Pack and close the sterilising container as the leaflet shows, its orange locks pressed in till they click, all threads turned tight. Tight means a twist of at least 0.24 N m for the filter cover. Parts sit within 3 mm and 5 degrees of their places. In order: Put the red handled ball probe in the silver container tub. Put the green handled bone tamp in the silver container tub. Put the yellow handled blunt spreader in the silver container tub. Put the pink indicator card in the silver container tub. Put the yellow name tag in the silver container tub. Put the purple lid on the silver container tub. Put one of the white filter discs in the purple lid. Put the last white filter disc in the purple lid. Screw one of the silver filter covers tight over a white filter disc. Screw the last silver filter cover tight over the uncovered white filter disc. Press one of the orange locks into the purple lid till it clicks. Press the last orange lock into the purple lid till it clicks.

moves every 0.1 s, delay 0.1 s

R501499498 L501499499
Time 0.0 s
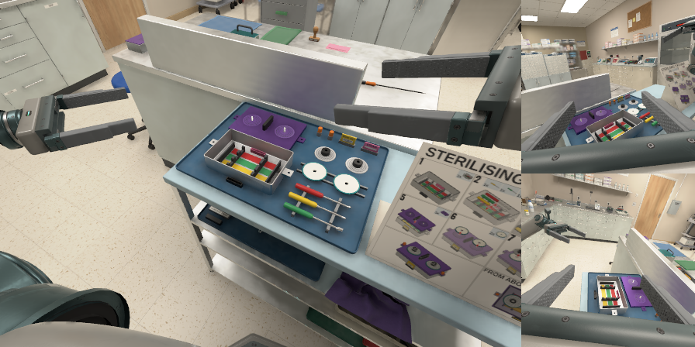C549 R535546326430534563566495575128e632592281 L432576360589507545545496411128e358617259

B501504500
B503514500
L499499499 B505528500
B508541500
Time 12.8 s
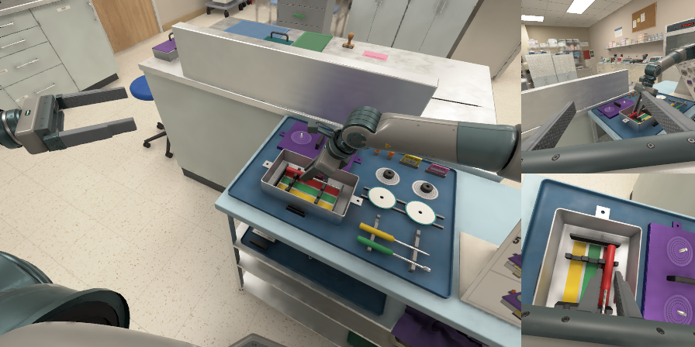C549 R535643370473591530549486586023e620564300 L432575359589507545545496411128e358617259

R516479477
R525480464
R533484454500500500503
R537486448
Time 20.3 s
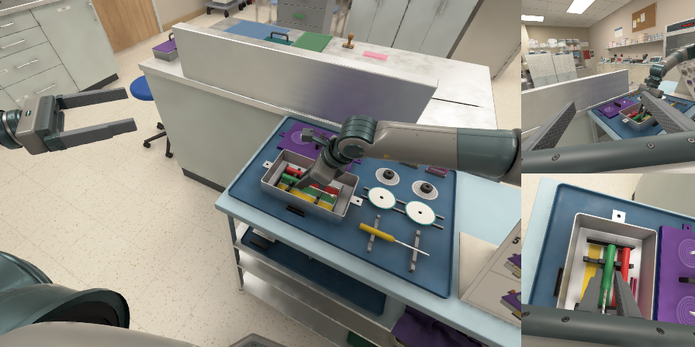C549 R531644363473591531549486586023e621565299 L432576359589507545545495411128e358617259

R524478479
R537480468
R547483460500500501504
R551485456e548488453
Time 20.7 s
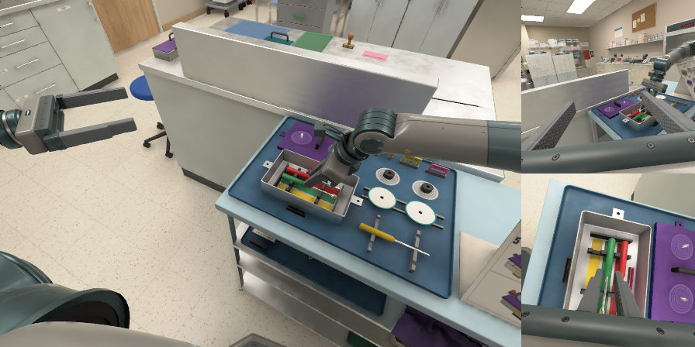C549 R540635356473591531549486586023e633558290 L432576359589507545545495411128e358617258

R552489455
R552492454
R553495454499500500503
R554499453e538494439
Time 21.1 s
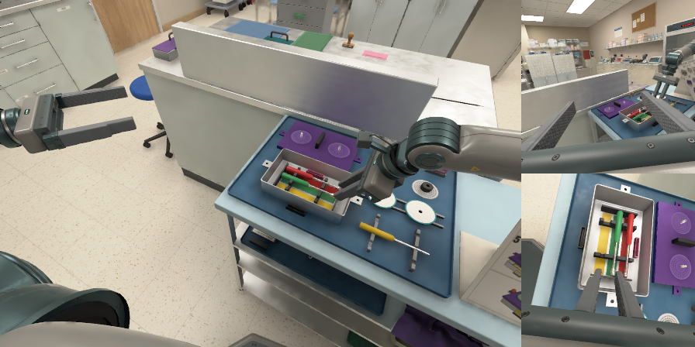C549 R557631341472591531549486586030e648555271 L432575359589507545545496411128e358616259

R552504455e534499437
R550511457e528503439
R540517465e521508449
R527521476e512510467
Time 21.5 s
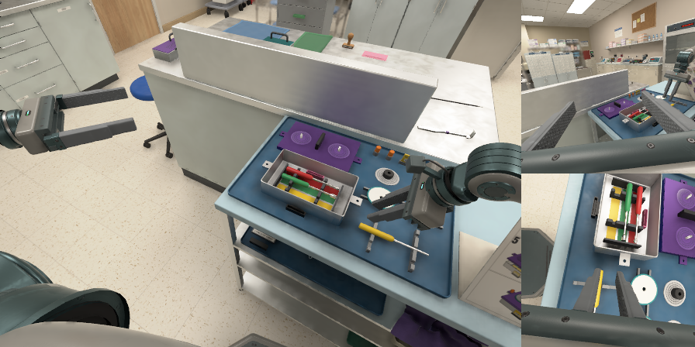C549 R573633328472591531549486586030e657556255 L432576360589507545545496411128e358617259

R514518487e505508484
hold
hold
hold
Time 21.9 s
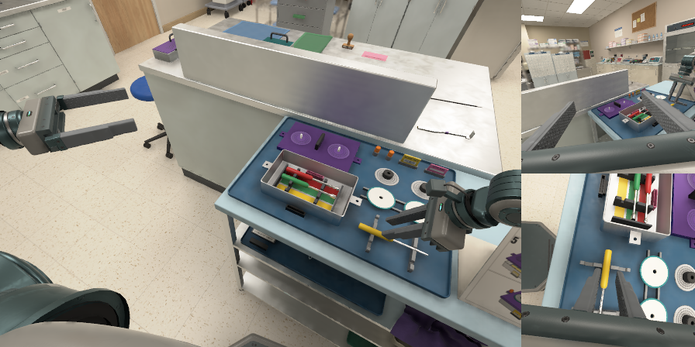C549 R580640322472591531549486586030e660559246 L432576360589507545545496411128e358617259

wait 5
R500500499
hold
hold
R500505499
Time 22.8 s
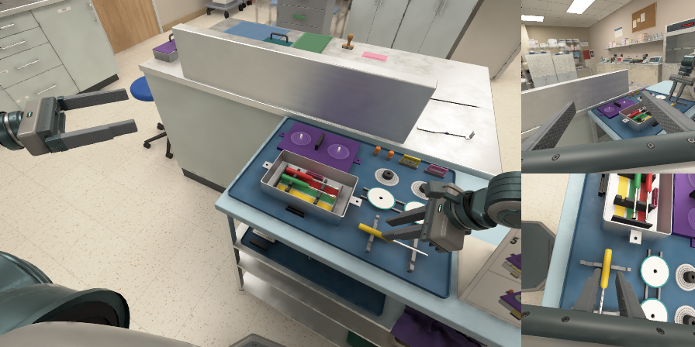C549 R580640322472591530549486586030e660559246 L432576360589507545545496411128e358617259

R500511499500500500497
R500518499
R500520499
R500518499
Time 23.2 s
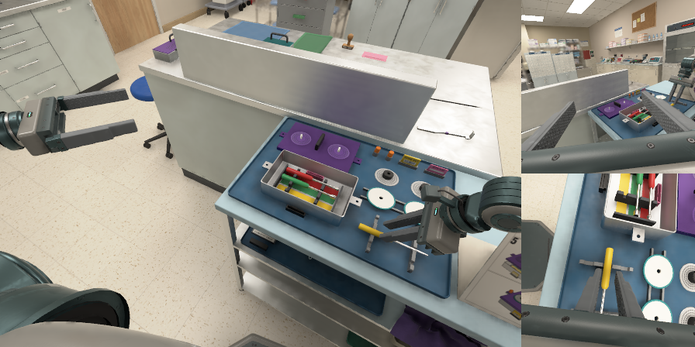C549 R580645322472591530549487586027e660561246 L432577360589507545545496411128e358617259

R500513499
hold
R501502499
hold
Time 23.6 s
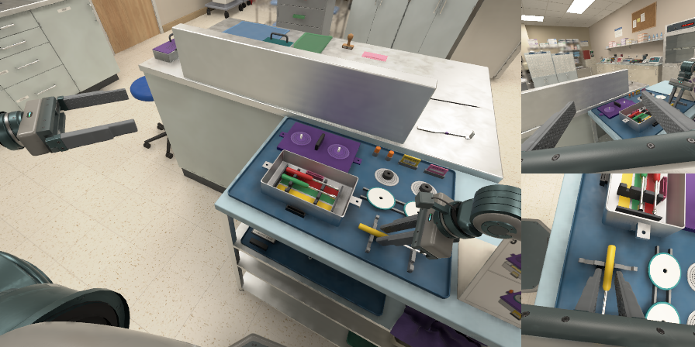C549 R579649322472591530549487586027e659564247 L432576360589507545545496411128e358617259

R501500499500500499482
hold
R500499499
hold
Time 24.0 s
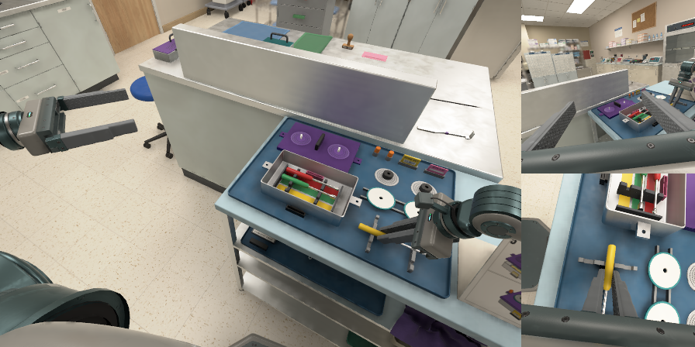C549 R580649322473591530549486586015e659564247 L432576360589507545545496411128e358617259

R500498499
R500490499
R498480500
R491466504e499483508
R482457510e495478519
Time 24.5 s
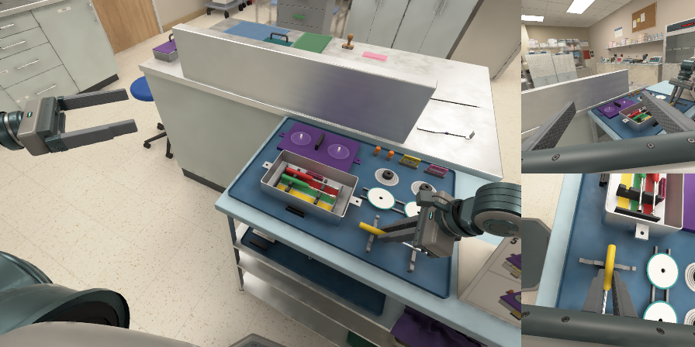C549 R580647322473591530549486586015e659563247 L432576360589507545545496411128e358617259

R469456519e487478536
R458462527e480480550
R449473532e471486560
R445480535e465490563
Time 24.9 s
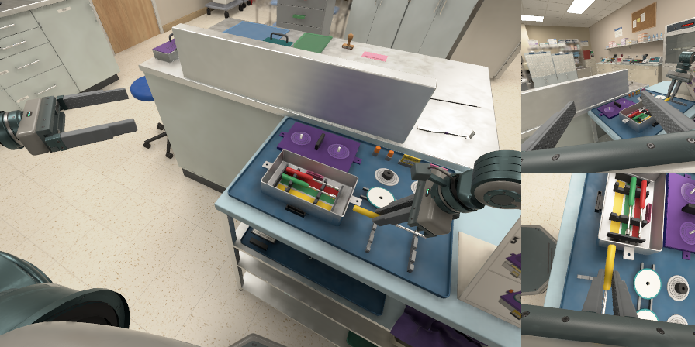C549 R571633328473591530549486586015e656556257 L432576360589507545545496411128e358617259

R443487536e462495561
R443492536501500501500e457498559
R443498535e455503555
R444502535e453505552
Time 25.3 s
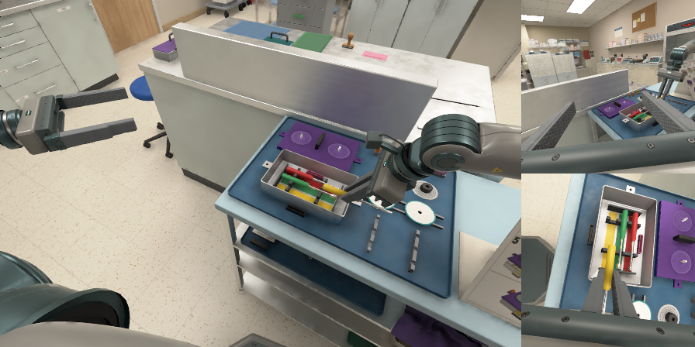C549 R552627340473592530549487586015e643552278 L432576360589507545546495411128e358617259

R446509534e452508547
R450514531
R463517523
R477517514
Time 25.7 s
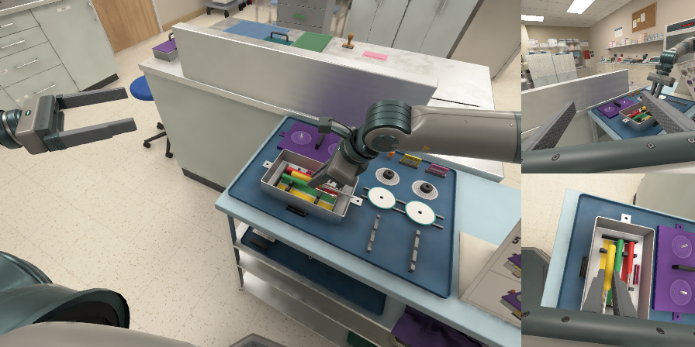C549 R533629352473591530549487586015e627554295 L432576359589507545546496411128e358617259

R490512506
hold
hold
hold
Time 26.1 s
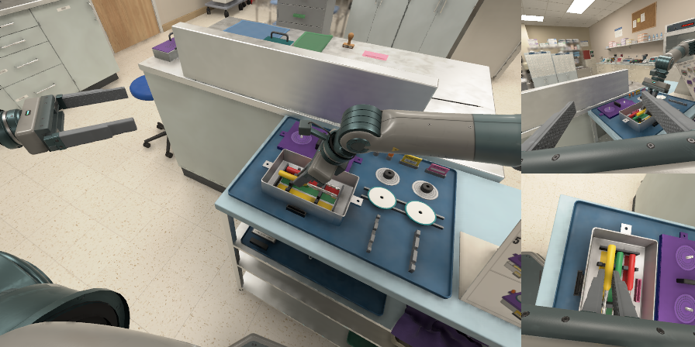C549 R527634356472591530549486586015e621558300 L432576359589507545545496411128e358617259

hold
R500506499
R500514499
R500522498500499500500
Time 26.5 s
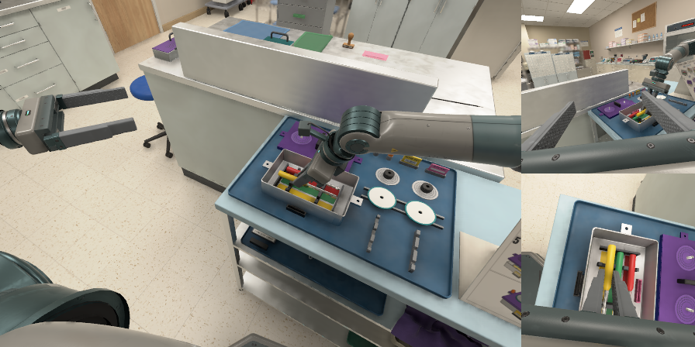C549 R527636357472591530549486586015e621559300 L432576359589507545545496411128e358617259

R500525499
R501522498
R501516499
R501508499
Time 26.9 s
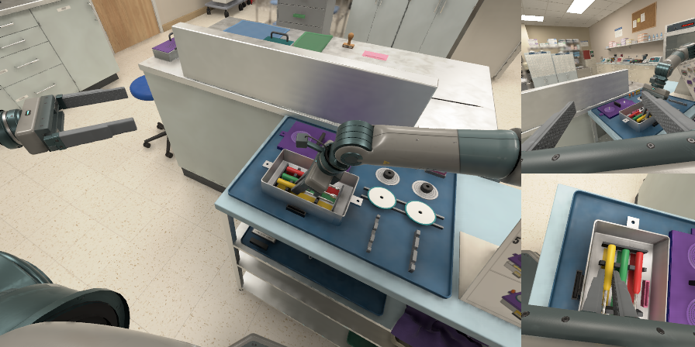C549 R527643356472591530548486586015e620564300 L432576359589507545545496411128e358617259

hold
hold
hold
R500499499500500500510
R500499499500500500508
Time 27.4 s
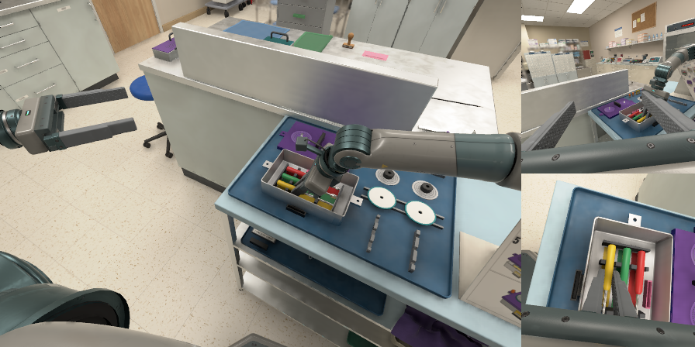C549 R527645357472591530549486586015e620566300 L432576359589507545545496411128e358617259

hold
R501499498
R501498498
R501490498
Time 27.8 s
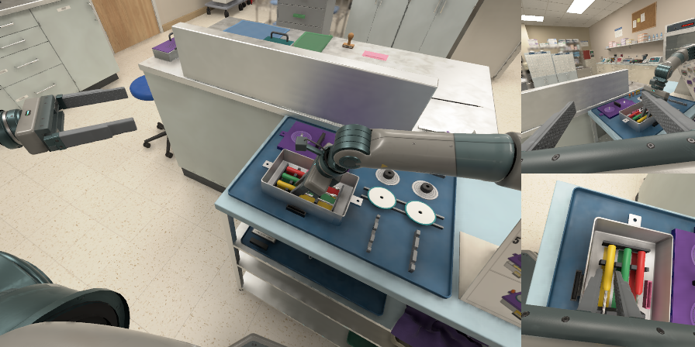C549 R527645357472591530549486586023e620566300 L432576359589507545545496411128e358617259

R502481499500501500500
R509473501500503500500e504479499
R519470502498507500500e509478495
R536472506497514500500e518478488
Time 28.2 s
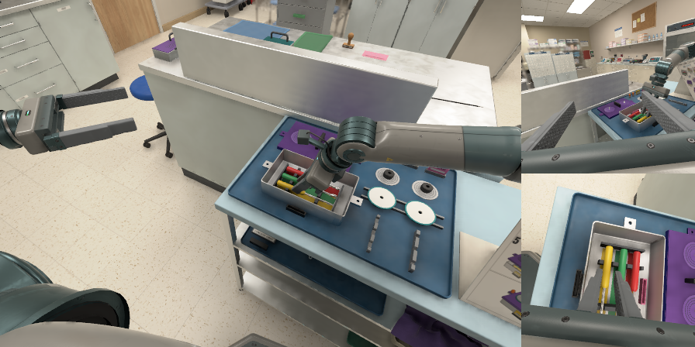C549 R528639357473591530550486585023e621563299 L432576359589507545545496411128e358617259

R551477508495520500507e523483483
R564484510495525500500e526488479
R568489511494527501507e527490477
R570493511495527501500
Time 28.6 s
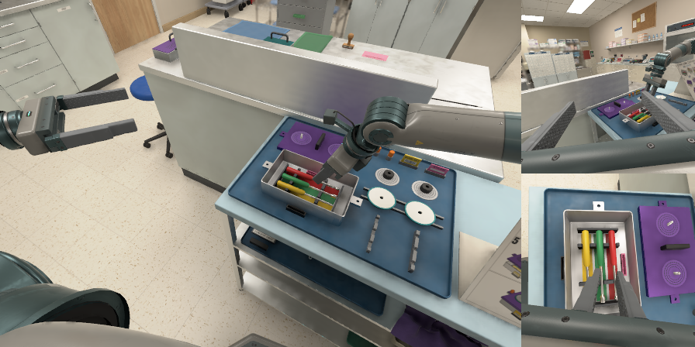C549 R548632360481593531572492569037e631556292 L432576359589507545545496411128e358617259

R570495512496527500507
R570498511497528500500
R570499512497528500507
R571500511498528500500
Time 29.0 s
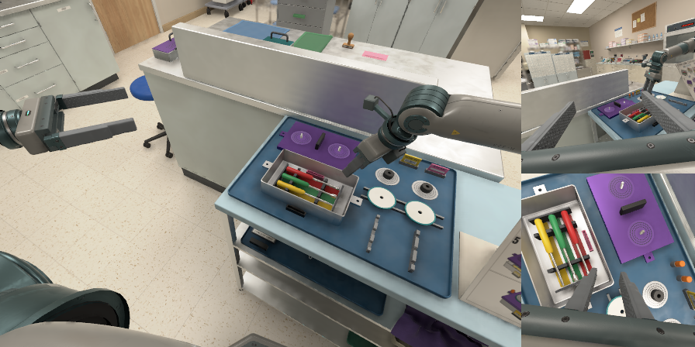C549 R569631364489594531589495546051e637554286 L432576359589507545545496411128e358617259

R570501511499528500507e515498483
R570502511500528500500
R570502512501528500506
R571503512501528501500
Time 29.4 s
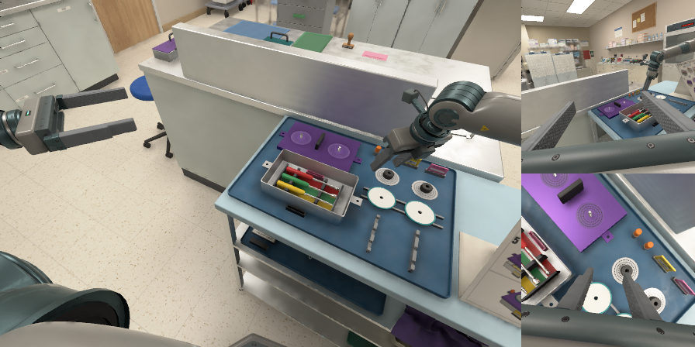C549 R593631368499595532599496515064e642554279 L432576359589507545545496411128e358617259

R570504511502528501500
R570505511502528501500
R569506511503528500500e504504494
R568506511504527500500
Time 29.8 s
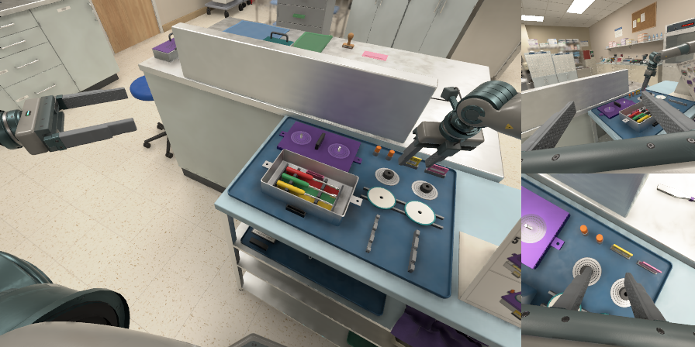C549 R617633373508594532598498481064e646556274 L432576359589507545545496411128e358617259

R564507510504525500500
R551507508504520500500
R536507505503514500500
R520504503502508499500
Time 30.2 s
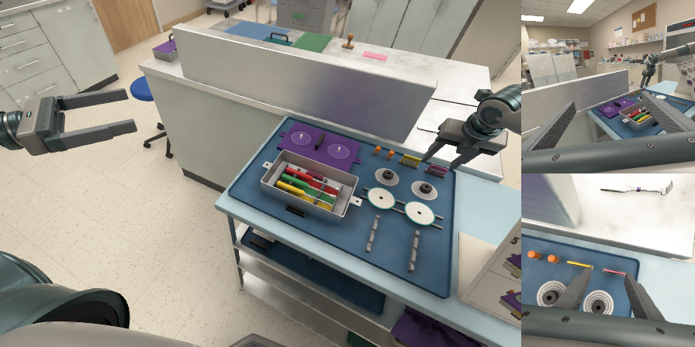C549 R638637376517593532588500453064e647559273 L432576359589507545546496411128e358617258

hold
hold
hold
R500504499
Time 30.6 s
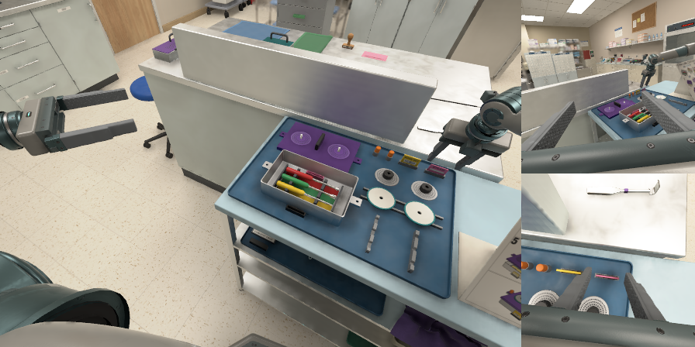C549 R641637377519593532587500450064e647559273 L432576359589507545545496411128e358617258

R500509500500500500496
R500515500
R500517500
R500516499
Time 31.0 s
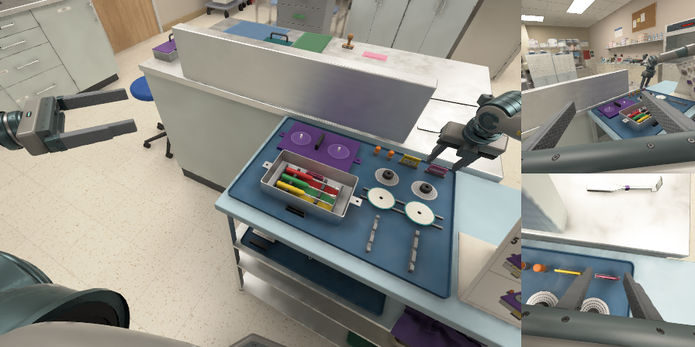C549 R641641377519593532587500450060e646561274 L432576359589507545545496411128e358617258

R501511498
hold
hold
R500500499
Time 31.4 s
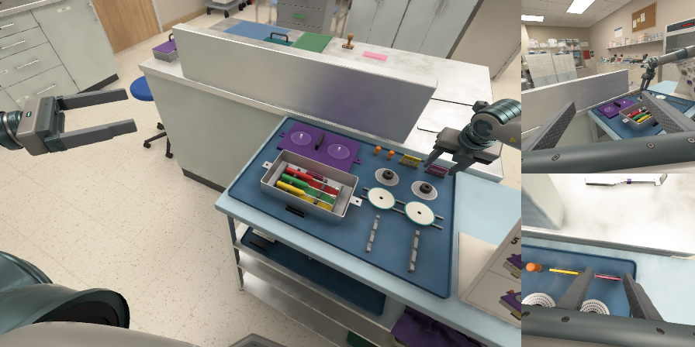C549 R641645377519593532587500450060e646563274 L432576359589507545545496411128e358617258

R500500499500500500487
hold
hold
hold
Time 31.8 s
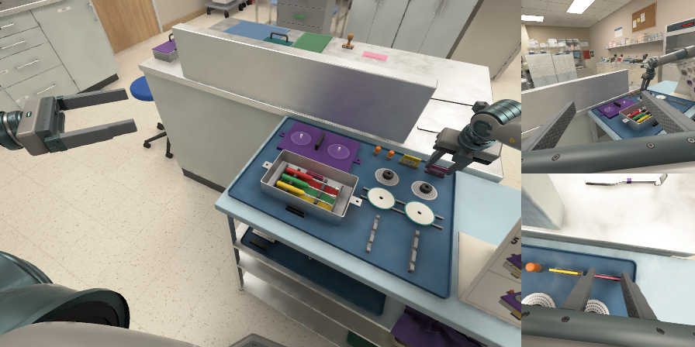C549 R641645377519593532587500450049e646563274 L432576359589507545545496411128e358617258

R500498499
R500492499
R499484499
R497474499
R491468498
R476465498e498479505
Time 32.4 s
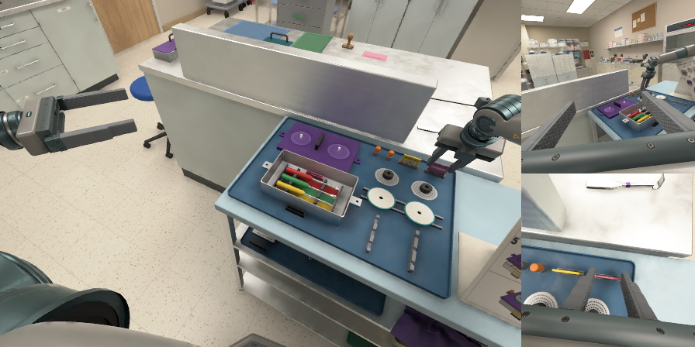C549 R640641377519593532587499450049e646561274 L432576359589507545545496411128e358617258

R459466497500500499500e494478510
R444471497
R437477497499500498500
R434485497498500498500
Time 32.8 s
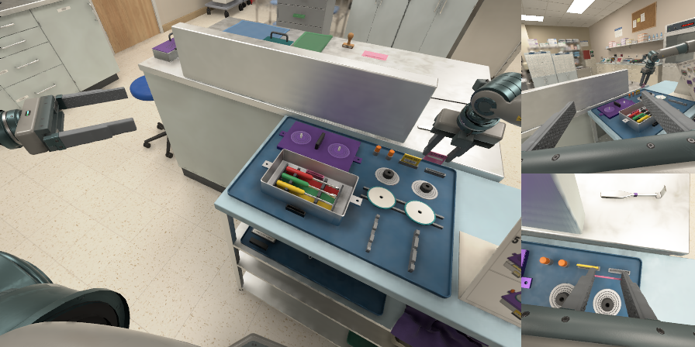C549 R626628377520593532587499450049e644553277 L432576359589507545545496411128e358617259

R433489497
R431493496498500498500
R431496496
R431498496499500498500e466495533
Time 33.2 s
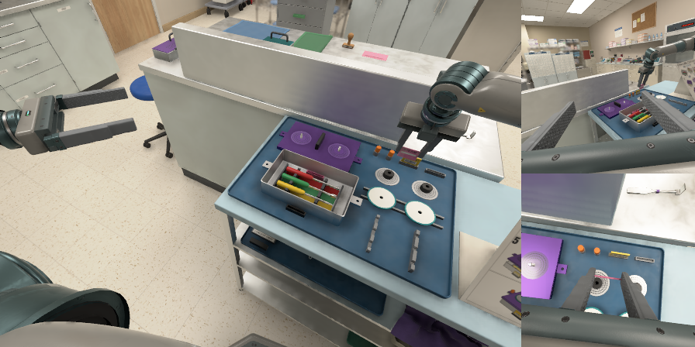C549 R603625376522593530587496450049e635551287 L432576359589507545545496411128e358617259

R432499496
R431500496499499499500
R432501496499500499500
R432504496498500499500
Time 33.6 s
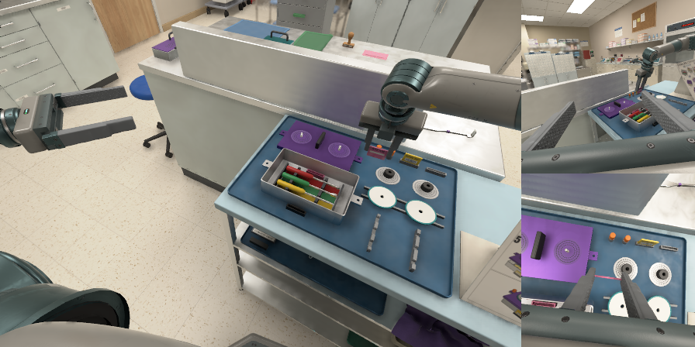C549 R582623375524592530587494450049e626549296 L432575359589507545545496411128e358616259

R432505496499500498500
R434506496499500498500
R437507497
R450508497499500499500
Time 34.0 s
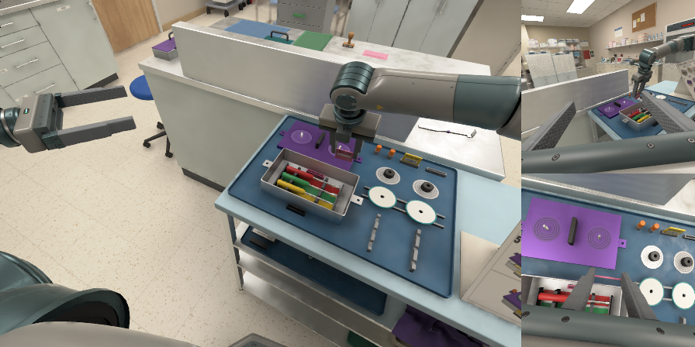C549 R559625375526592528586491451049e610550307 L432575359589507545545496411128e358616259

R465507497
R482504498e482502508
R493502498e490499504
hold
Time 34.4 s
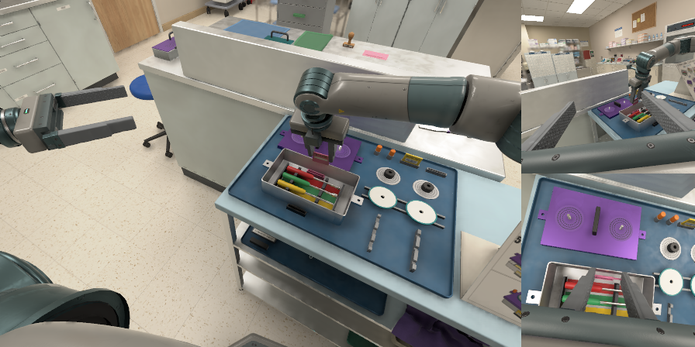C549 R544629374527592527586489450049e598552312 L432576359589507545545495411128e358616258

R500500498
hold
hold
hold
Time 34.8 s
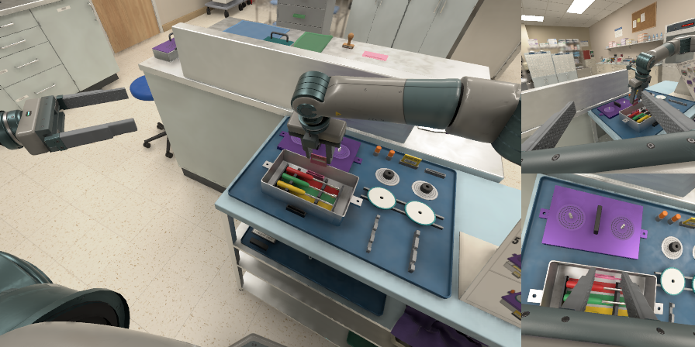C549 R544629374527592527586490451049e598552313 L432576359589507545545495411128e358617258

hold
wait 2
R501504498
R501509498
R502517498
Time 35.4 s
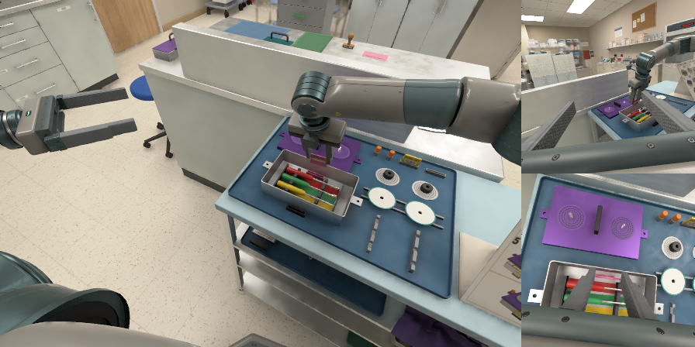C549 R544630374527592527586490451049e598553313 L432576359589507545545496411128e358617258

R502521499
R501521499
R500517499
R500511499
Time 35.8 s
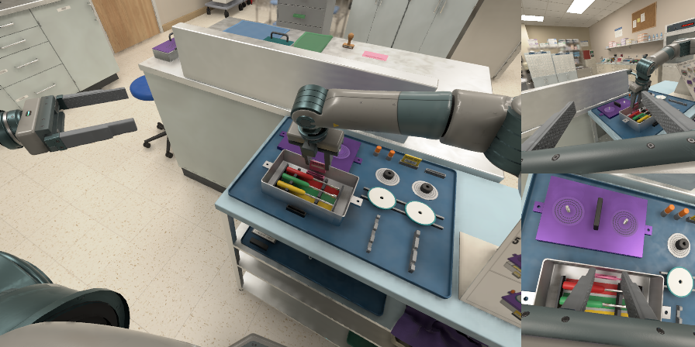C549 R544637374527592527586490451049e598557313 L432576359589507545545496411128e358617258

R501507499
R501504498
R501503499
R499502499
